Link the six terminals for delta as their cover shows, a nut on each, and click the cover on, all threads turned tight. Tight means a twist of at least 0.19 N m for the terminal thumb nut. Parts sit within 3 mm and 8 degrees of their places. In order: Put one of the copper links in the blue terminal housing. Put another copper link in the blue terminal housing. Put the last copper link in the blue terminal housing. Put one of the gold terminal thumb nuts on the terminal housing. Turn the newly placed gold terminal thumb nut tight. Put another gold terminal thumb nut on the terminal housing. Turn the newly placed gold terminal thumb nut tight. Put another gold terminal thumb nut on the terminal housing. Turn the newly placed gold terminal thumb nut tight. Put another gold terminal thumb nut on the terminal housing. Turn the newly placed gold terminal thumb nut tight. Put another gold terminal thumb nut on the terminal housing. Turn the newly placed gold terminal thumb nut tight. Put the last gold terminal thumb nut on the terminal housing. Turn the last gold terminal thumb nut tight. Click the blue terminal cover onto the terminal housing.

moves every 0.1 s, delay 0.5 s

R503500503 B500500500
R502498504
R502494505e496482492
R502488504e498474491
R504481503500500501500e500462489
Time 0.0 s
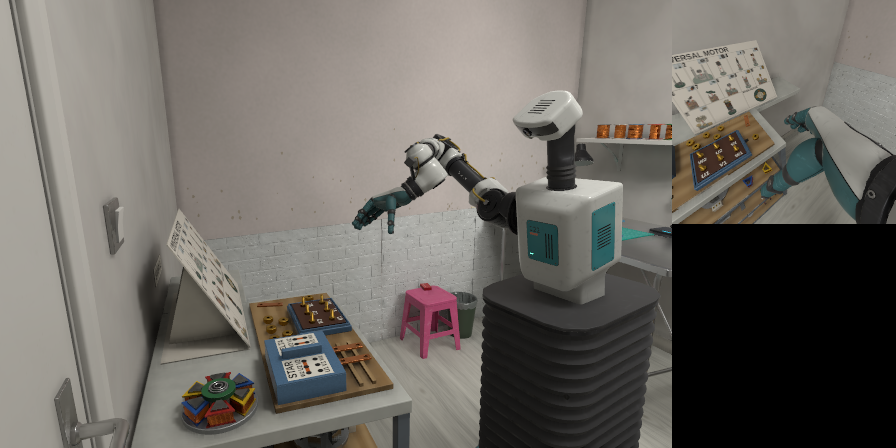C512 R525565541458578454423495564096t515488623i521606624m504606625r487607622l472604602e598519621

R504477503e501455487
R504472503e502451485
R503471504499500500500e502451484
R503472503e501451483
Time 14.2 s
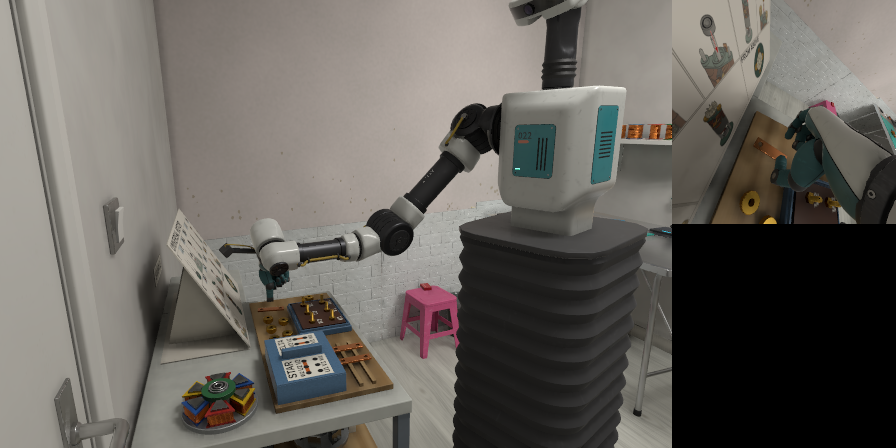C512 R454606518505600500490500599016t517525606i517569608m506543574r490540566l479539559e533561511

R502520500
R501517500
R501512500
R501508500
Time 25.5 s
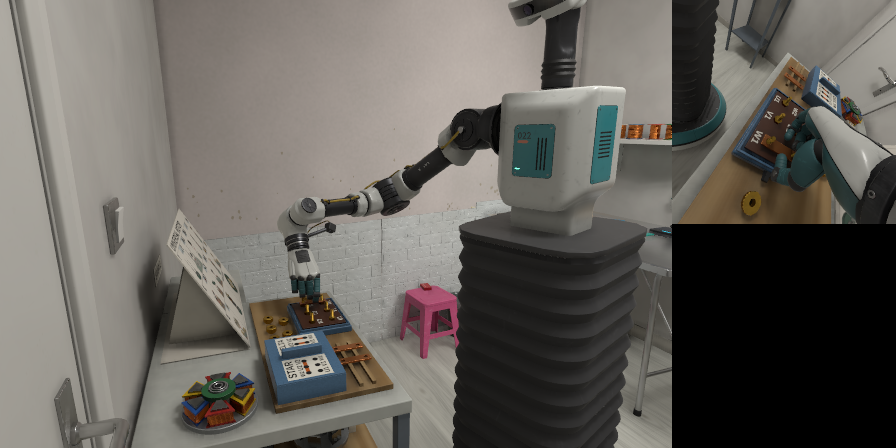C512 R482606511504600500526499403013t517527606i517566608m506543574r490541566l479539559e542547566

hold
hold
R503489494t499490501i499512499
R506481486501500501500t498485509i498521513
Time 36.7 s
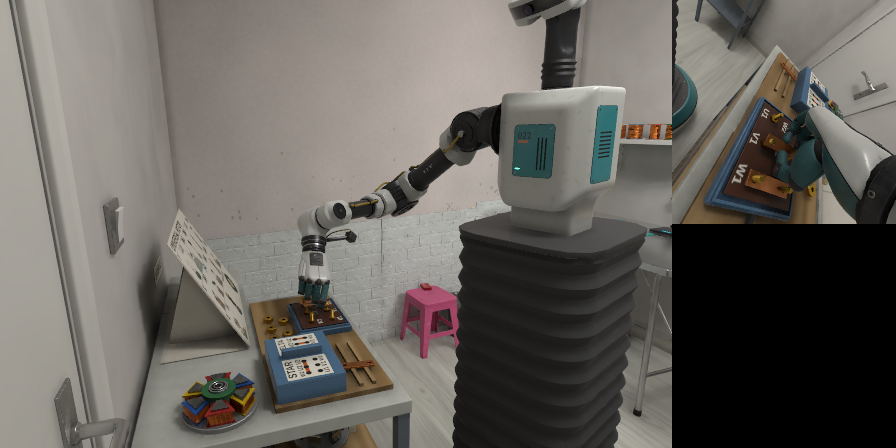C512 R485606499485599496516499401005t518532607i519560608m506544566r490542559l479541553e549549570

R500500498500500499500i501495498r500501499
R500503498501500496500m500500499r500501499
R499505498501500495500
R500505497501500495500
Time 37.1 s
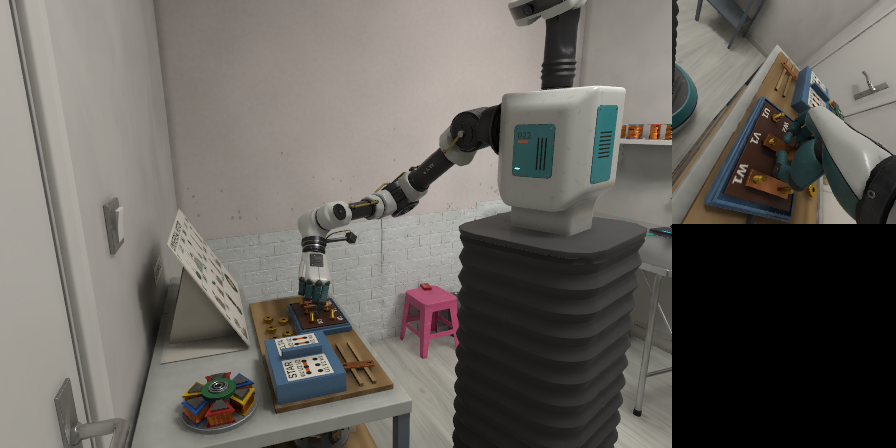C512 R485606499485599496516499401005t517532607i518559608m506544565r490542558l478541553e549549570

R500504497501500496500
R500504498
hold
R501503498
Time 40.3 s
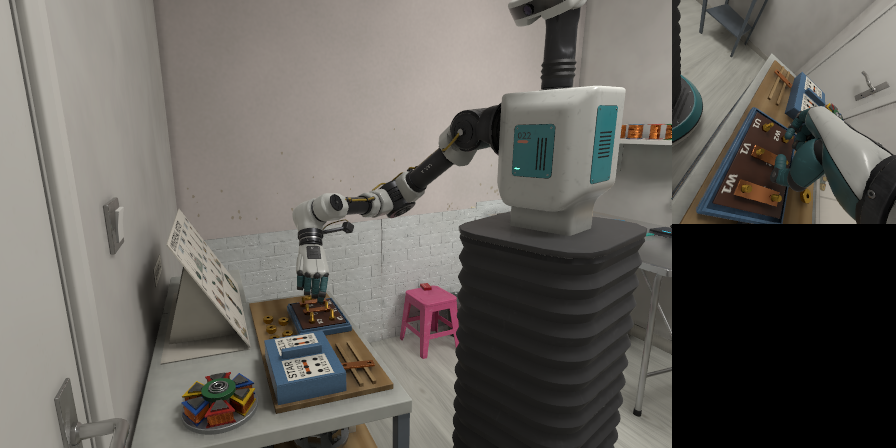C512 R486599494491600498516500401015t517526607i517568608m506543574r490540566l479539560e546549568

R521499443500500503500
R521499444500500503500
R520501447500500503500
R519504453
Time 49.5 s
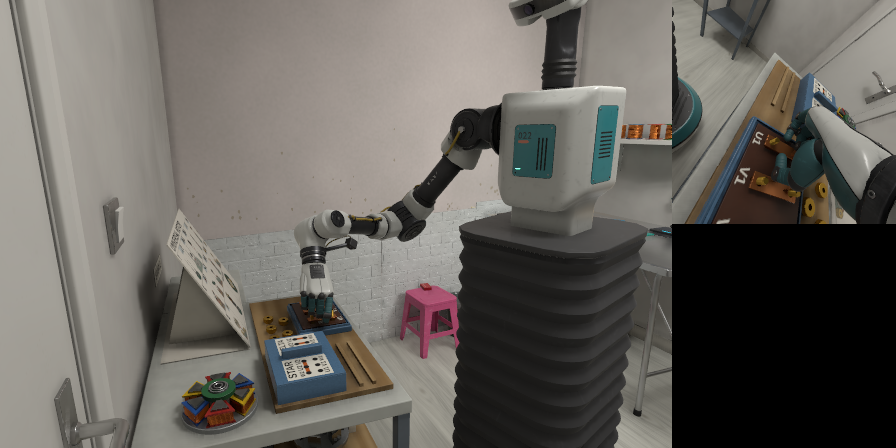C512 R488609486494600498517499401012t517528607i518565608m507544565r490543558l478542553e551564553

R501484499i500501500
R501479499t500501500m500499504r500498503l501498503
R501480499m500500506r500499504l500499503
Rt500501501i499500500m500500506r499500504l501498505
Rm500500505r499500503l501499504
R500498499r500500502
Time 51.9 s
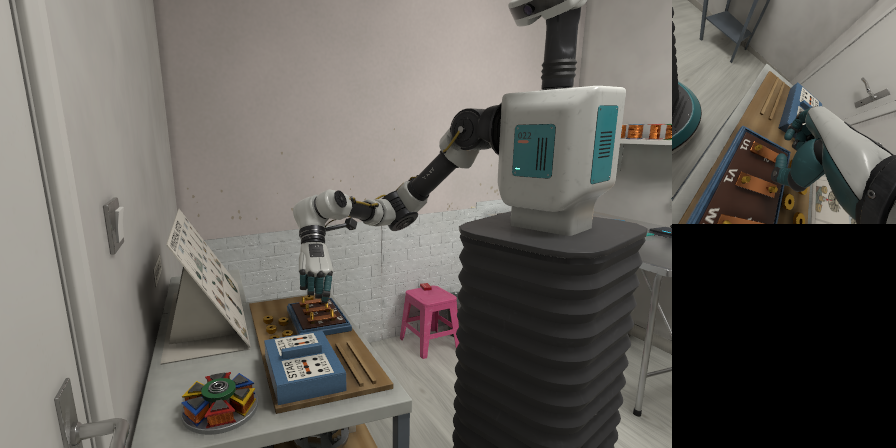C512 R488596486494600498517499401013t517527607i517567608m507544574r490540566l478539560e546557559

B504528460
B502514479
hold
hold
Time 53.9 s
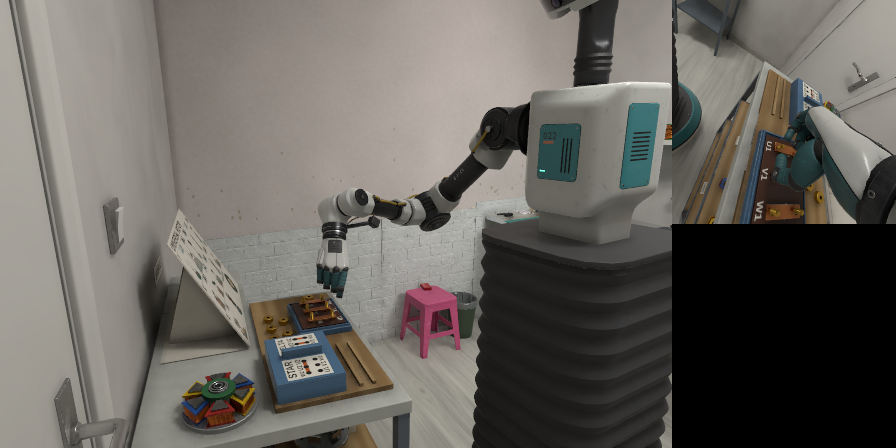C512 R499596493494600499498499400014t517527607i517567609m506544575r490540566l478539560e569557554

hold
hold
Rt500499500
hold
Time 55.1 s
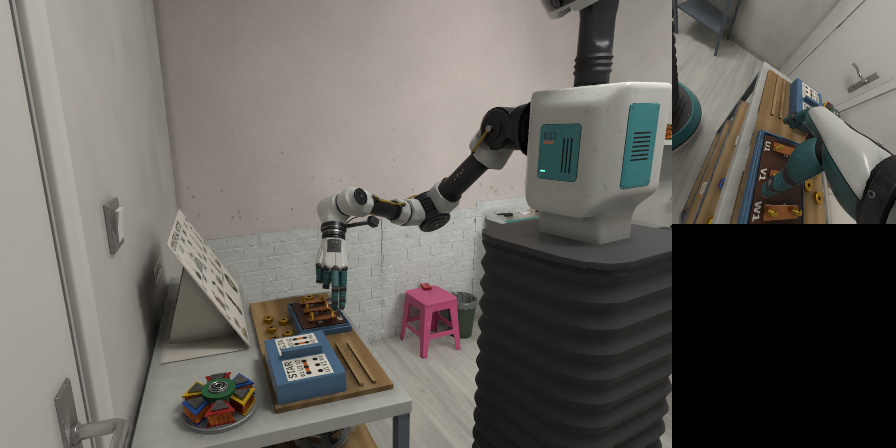C512 R497595493494600499499499400096t515491624i524604625m506604625r490540566l478539560e569557553

R460514478501496498500t500512500i500488500m500488500
R476520487t500499500i500499500m500499500
R489521494501499500500t500503500i500497500m500498500r500500499l501500499
R499515500i500495500m500496500r501500500l501500500
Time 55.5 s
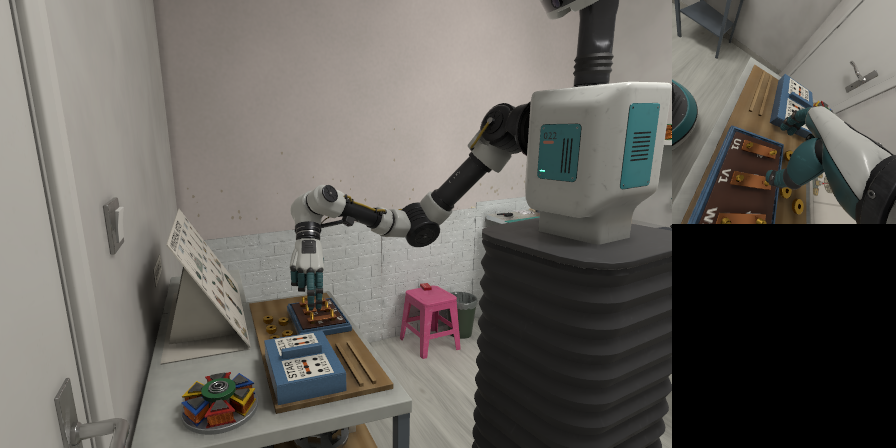C512 R482594485498600499504499400064t515508624i524587625m506587625r490540566l478539560e556562532

Ri500495500m500495500r501500500
Rt500501500i500499500m500499500r500500501
Rt500505499i500498499m500498499r499500499
Rt500502500i500498500m500498500r499500500
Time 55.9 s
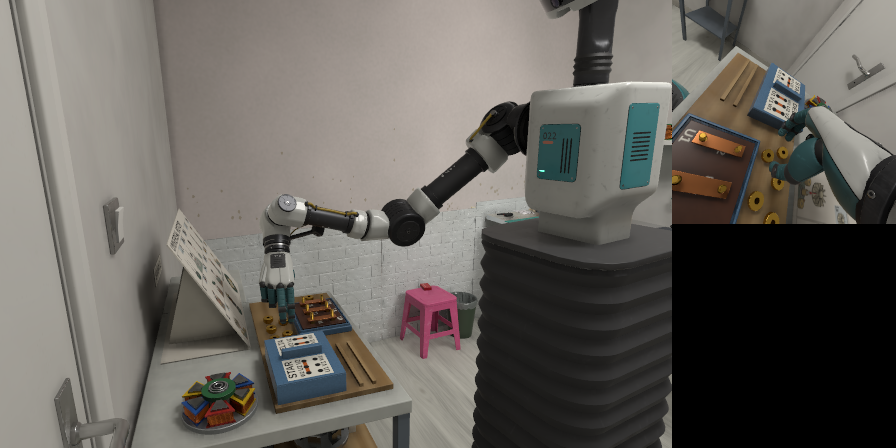C512 R468600477501600500509500400046t515517624i524578625m506577625r490540566l478539560e541555510

Rt500503500m500498500
Rt500506499i500496500m500496500r500500498l500500498
R502498501t500499500i500499500m500500501r501500500l499500500
Ri500501500m500501500r500500501l500500501
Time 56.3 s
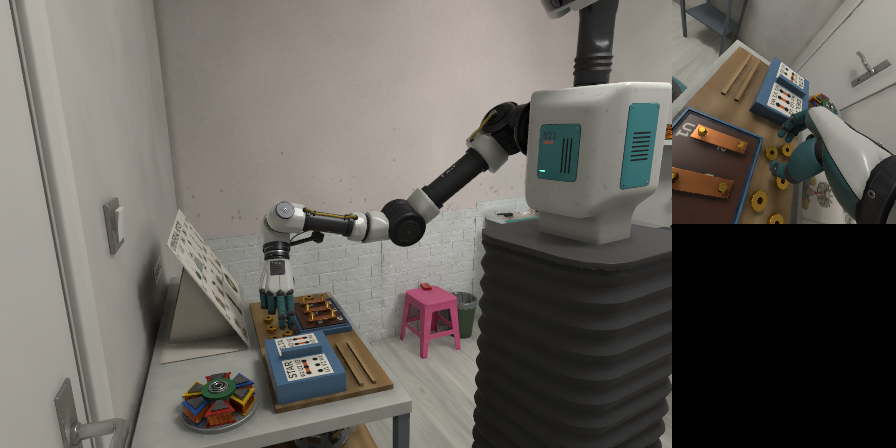C512 R468603478501600500509500400038t515520624i524574625m506574625r490540566l479539560e541555509

Ri500502500r500500501l500500501
hold
hold
R503507499t500501500
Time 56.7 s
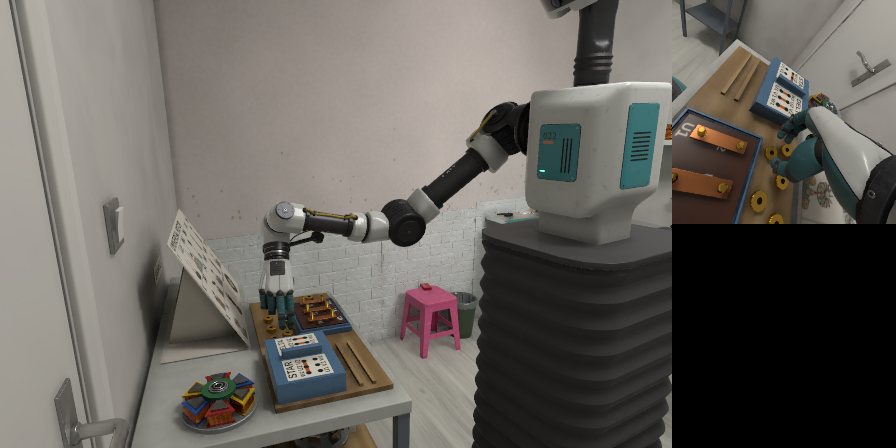C512 R468603478500600500509500400029t515526624i524570625m506570625r490540565l479539559e541555509

R504516498499500501500t500505500i500498500m500498500r500500499l501500499
R504519498t500501500i500501500m500501500r500500501l501500500
R503514499t500504500i500498500m500498500r500500499
R501507500t500504500i500496500m500496500r500500501
Ri500489500m500489500
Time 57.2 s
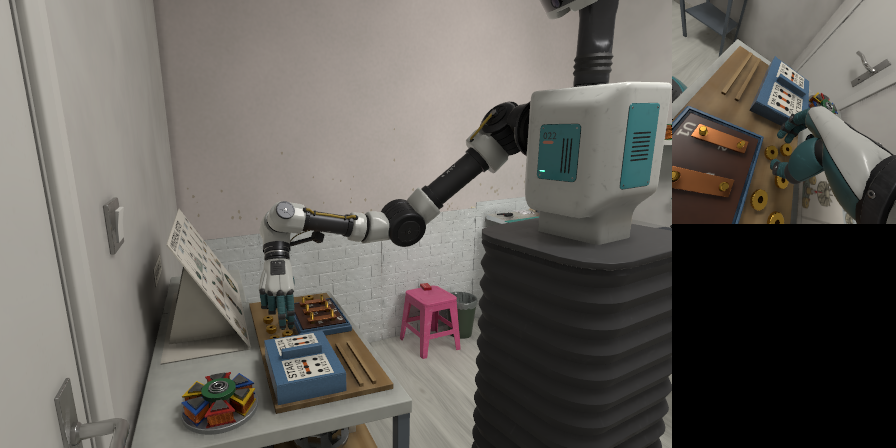C512 R468603478500600500509500400035t515522624i524572625m506572625r490540566l478539560e541555509

Rt500504500i500495500m500495500
Rt500504500i500495500m500495500
Rt500502500i500499500m500499500r500500499
Rt500505498i500497499m500497498r500500498l500500499
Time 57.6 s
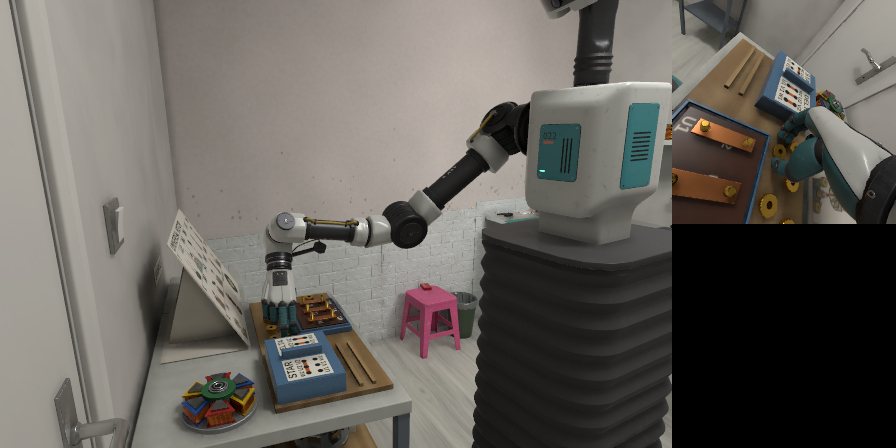C512 R469610477500600499509499400030t515526624i524571625m506571625r490540566l479539559e542556508

Rt500509497i499496498m500495497r500500497l500500497
R502497500t500510497r500500497
R502494499t500506499i500498500m500496499r500500497l501500497
R502489499i500498500r500500497
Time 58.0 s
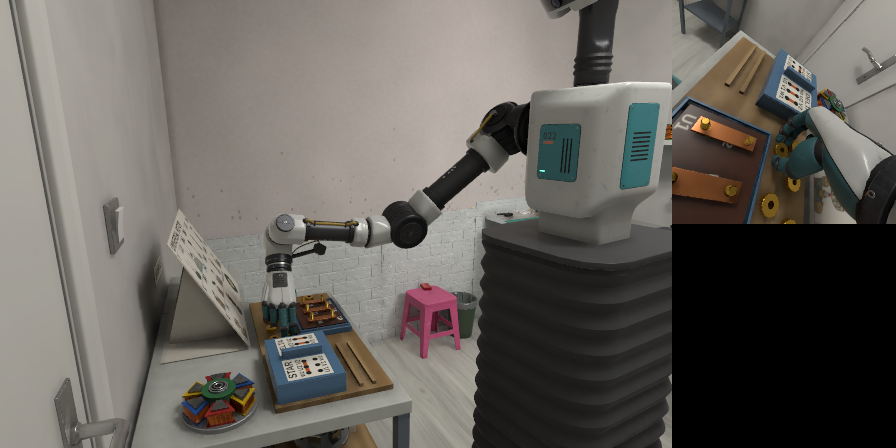C512 R468610478500600499509499400020t516529625i524563625m506564626r490540566l479539560e542556508

R501482500r500500497l501501498
R503475501500499500500t500507498i499497499m500495498r500500497l500500498
R508465503500493500500
R516461507500486500500r500501497l500500498
R526469513500475500500
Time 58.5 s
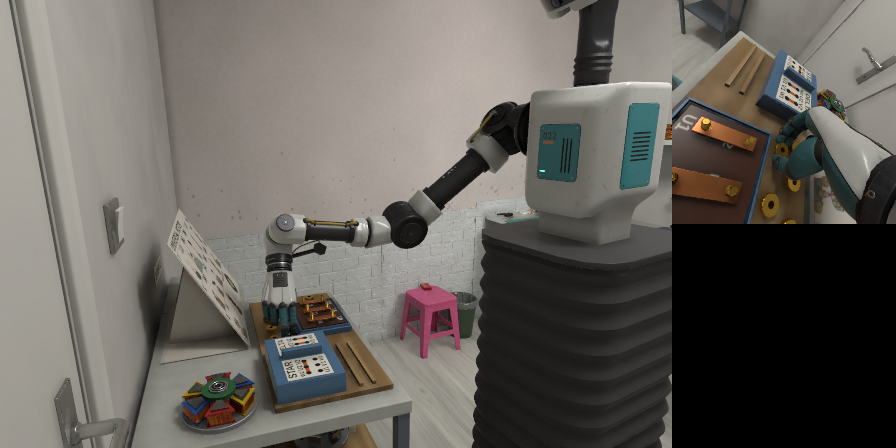C512 R469610478500600499509499400018t516530624i523562625m506564625r490540563l479539557e542556509

R533484518500468500500t500508498m499494499l500501498
R530498515500471499500t500510497i500497499r499501499
R521506511500479499500t500511497i500496499m500493498l500501499
R511506504500489499500r499501499l500501499
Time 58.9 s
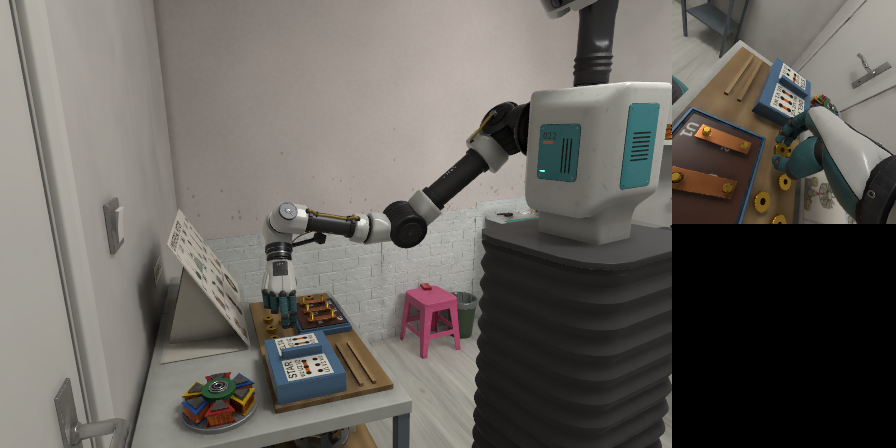C512 R469602478500600499512499401018t516530624i523561625m507564625r490540560l479539554e542556511

R506503501t500507499i500498500m500495498r500501499
Rr500502499
hold
R501498500
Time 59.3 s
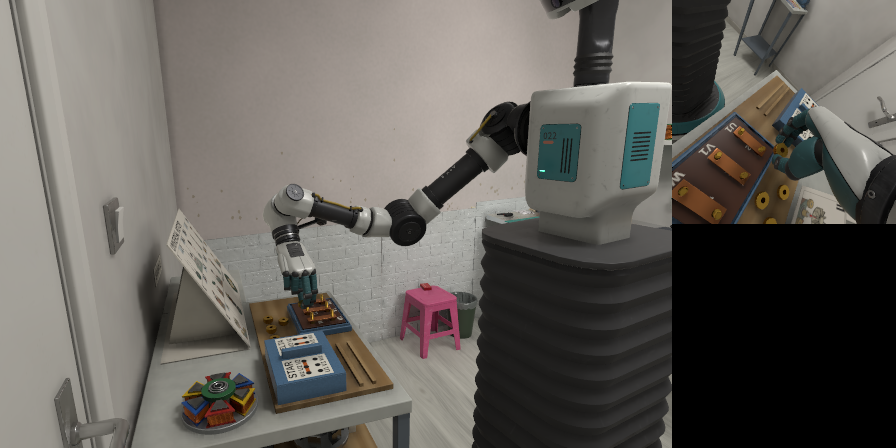C512 R479594484499600499545500411017t516530624i523561625m506564626r490541557l479540552e543556515

R502500500
R503503500
R503505500
R503504500
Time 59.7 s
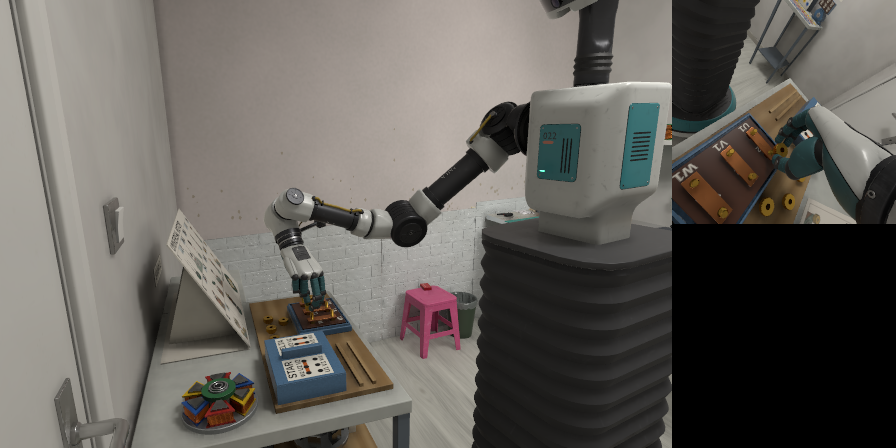C512 R482596485500600499554499416017t516530624i524561625m506564626r490542556l478541551e543557515

R502503500
R502503500
R501502499
hold
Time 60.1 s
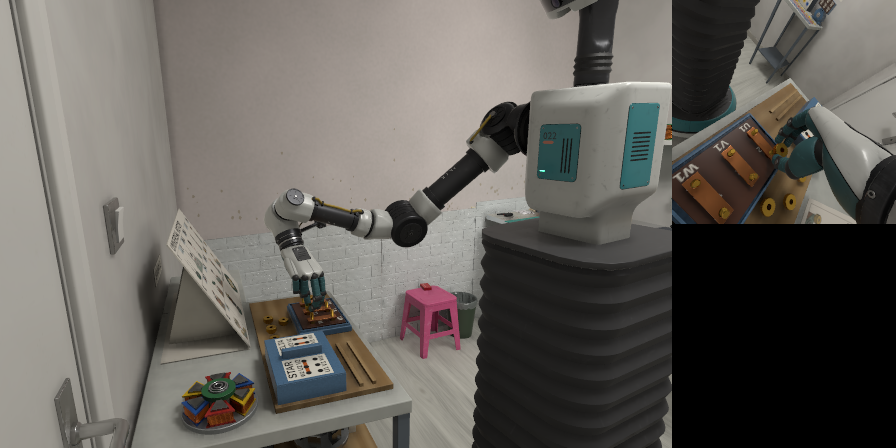C512 R482597485500600499553499415017t516530624i524561625m506564626r490543556l478541551e543557515

hold
hold
R501500500
R501503500
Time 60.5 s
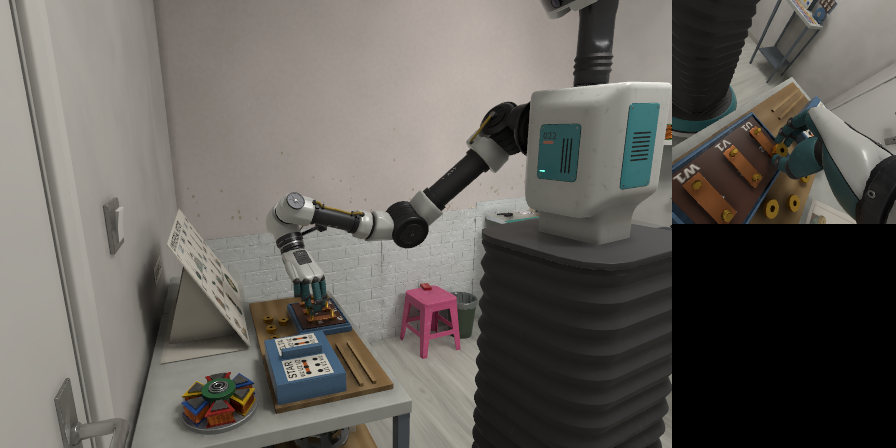C512 R483599485500600499553499415017t516530624i524561625m506564626r490543556l478541551e544557515

R502505499
R502504499500504501500
R501502499500523501500
R501501499500544500500t499509497i499497499m500494498
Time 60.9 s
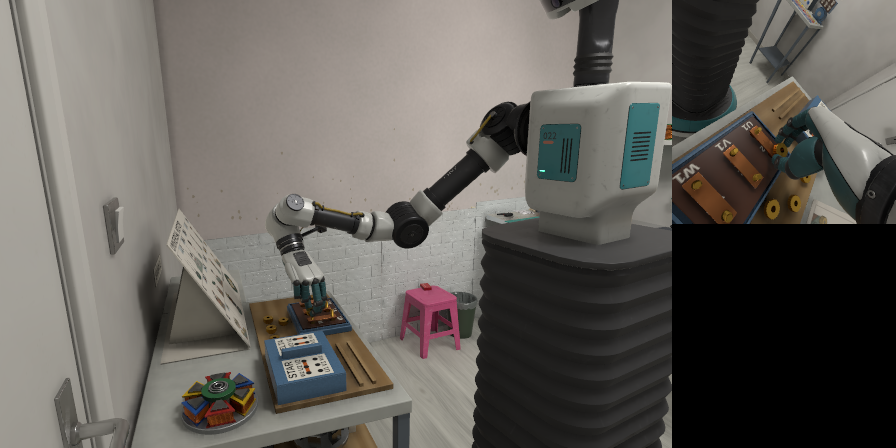C512 R482600485500600499553499415017t516530624i524561625m506564626r490543556l478541551e544557514

R501501499500558500500t499510497
R501501499500562500500t499511497i499496499
R501500499499562500500m500493497
R501500498499562500500
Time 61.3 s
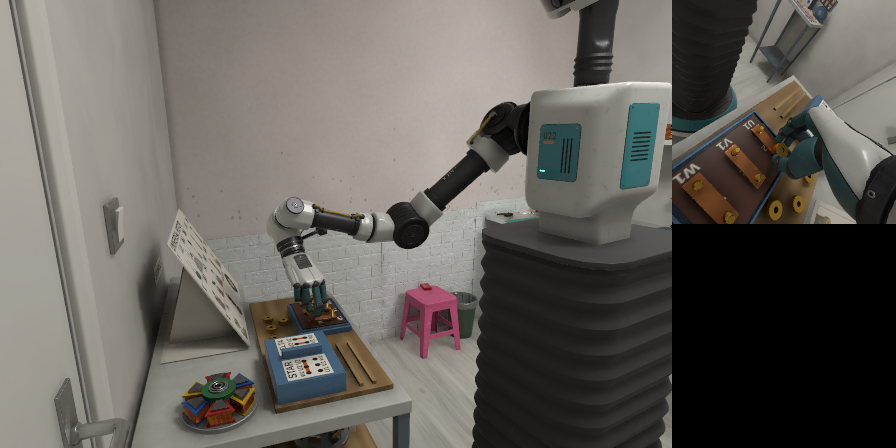C512 R483601485500600499552500415017t516530625i524561625m506563625r490543556l478541551e545558515

R500500498499561500500
R500500498500560500500
R500500499500560500500
R500500499501560500500
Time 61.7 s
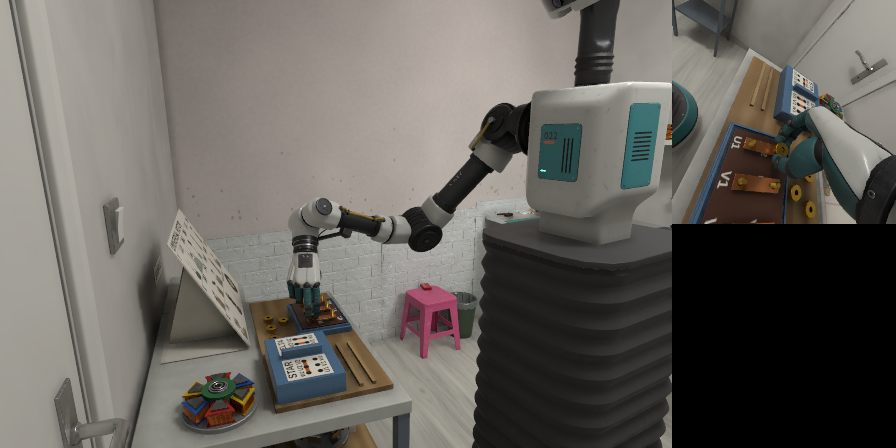C512 R483602485500600500490500401017t516530624i524561625m506564625r490543556l478541551e558565528

R500501500501561500500
R500501500501563500500
R500501500501564500500t502510497
R500500500501565499500
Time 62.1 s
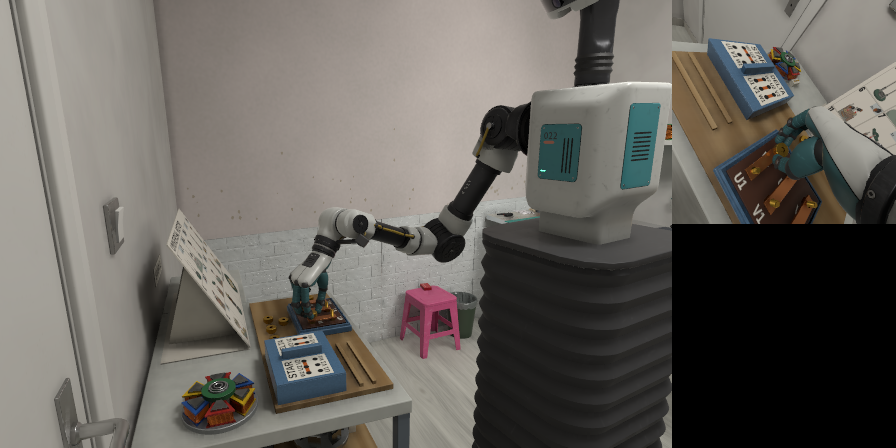C512 R483602485500600499422500437017t515530624i524561625m507564625r490543556l478541551e573574526

R501500500501565499500
R501500500501566499500
R501501500501565500500
R501500500500565500500
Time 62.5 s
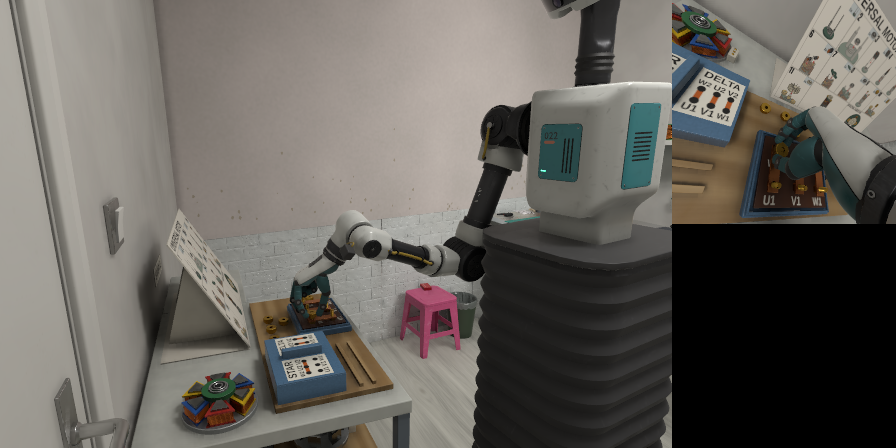C512 R482602485500600499401500513017t515530624i524561625m507564625r490543556l478541551e579579503

R502500501500556500500t500506499i499498500m499496499
R502500500501534499500t500501500i500499500m500499500
R502500500501514499500t500498500i500502500m500502500
R502500499500503499500t501497500i500504500m501504500
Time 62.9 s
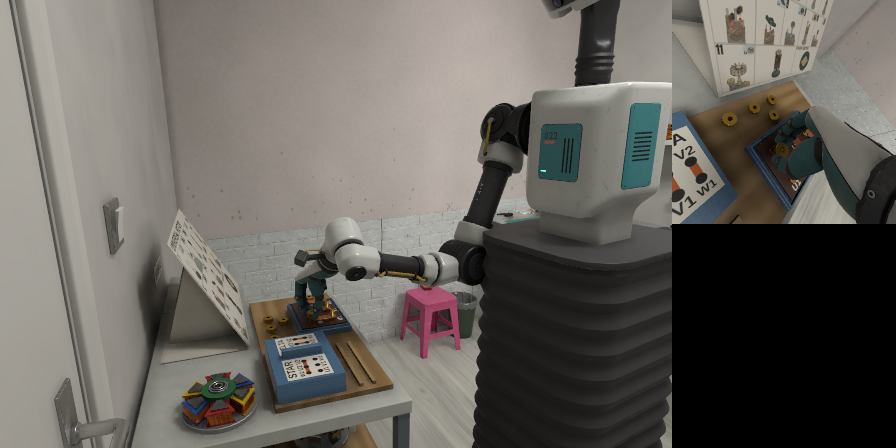C512 R482602485500600499444501583017t516530624i524561625m507564625r490543556l478541551e571573485

R503499499499492500500t501493500i500511500m500507500r500499501l500499501
R502497499500470500500t500493500i500511500m500507500r500500503l501498503
R503496499500449500500t499496500i500507500m500504500r500498506l501498505
R503496500501438500500i500501500m500501500r500499503
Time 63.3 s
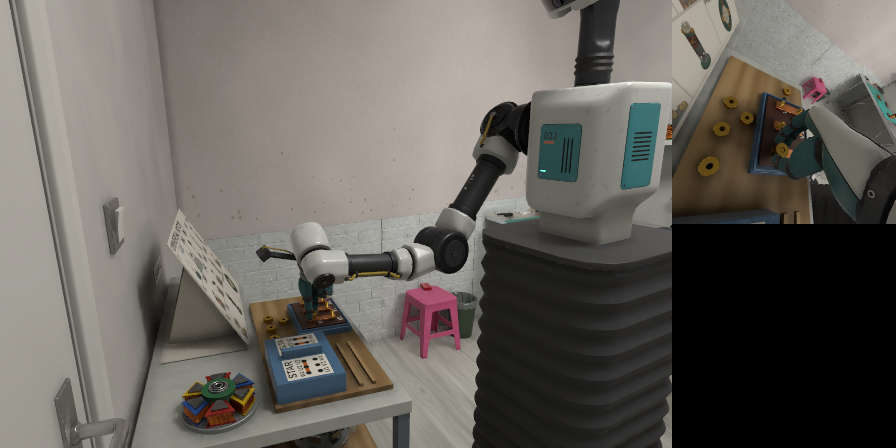C512 R481602485499600500511500599018t515529624i524561626m506564625r490543556l478541551e556564480

R503497501500435501500r500497504
R502498501501435501500r500498504l500500502
R501498501500435501500
R501498500500436501500l500500502
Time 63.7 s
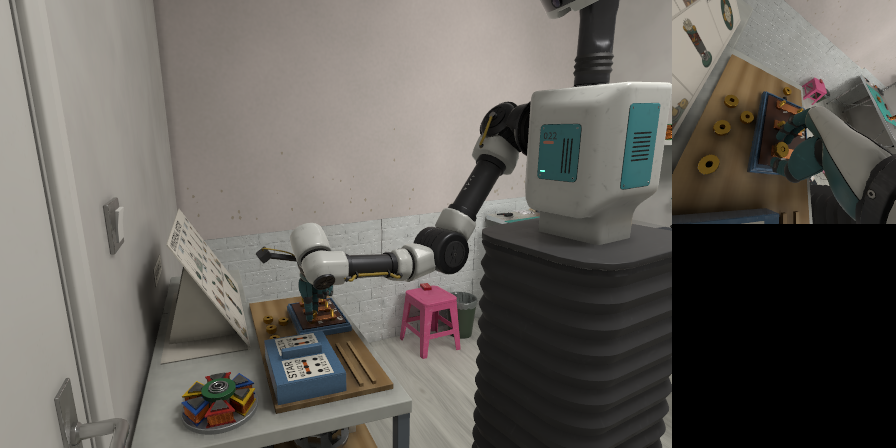C512 R482602485500600499499501600032t516523624i524570626m507571625r490542557l478540552e559566480

R501498500500436501500r500501501l500500502
R501499499500438501500r500501501
R501498499500440500500
R501498499500442500500r500500501
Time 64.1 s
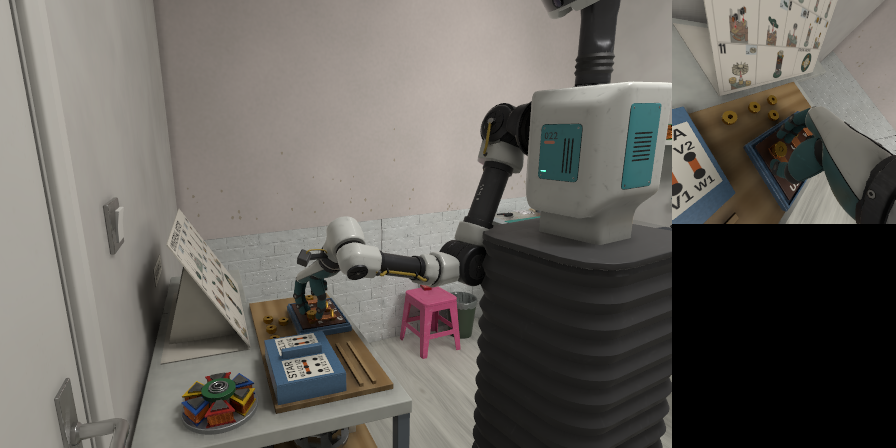C512 R482602485500600499425501566034t515522624i524571626m507572625r490540563l479539556e575576489

R501498499500442499500
R501499499500440499500
R500498500499440499500t500503500i500498500m500497500
R500499500499439499500m500498500r500500499
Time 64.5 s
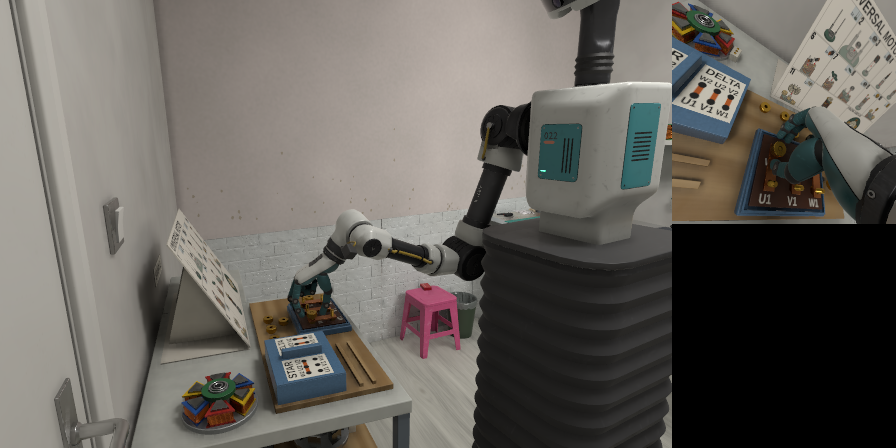C512 R482602486500600500401500488034t515522624i524571626m507572625r490540565l478539559e579578510

R499499500499438499500t500502500i500497500m500498500r500501500
R499499500500438499500t500504500i500494500m500495500r500501500
R500498499500438500500r500500501
R501498498499452499500t500504500i500494500m500495500
